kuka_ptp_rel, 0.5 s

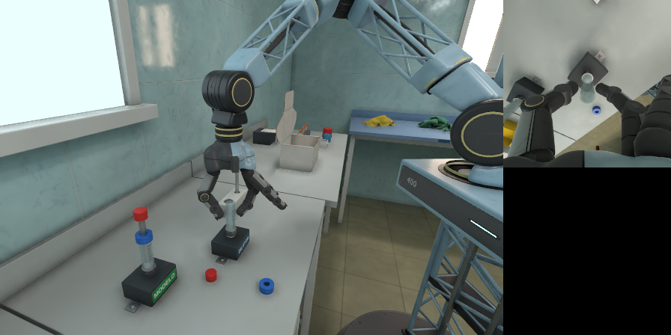R joints 53 48 65 117 -56 54 -150, 632 -42 113, 0 0 -100, -97 -22 0, 31, tips 0 -28 176, 30 125 157, 0 26 178, -30 123 159. Torso joints 498. Camera 620 523 440, -6 -93 -36, -100 6 1

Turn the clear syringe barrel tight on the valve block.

GRIP(6.5)
SET_thumb({thumb_x 0.0, thumb_y 9.3, thumb_z 0.1})
SET_index({index_x 0.0, index_y -0.4, index_z 1.0})
SET_middle({middle_x 0.0, middle_y -9.3, middle_z -2.0})
SET_ring({ring_x 0.0, ring_y -1.6, ring_z 1.4})
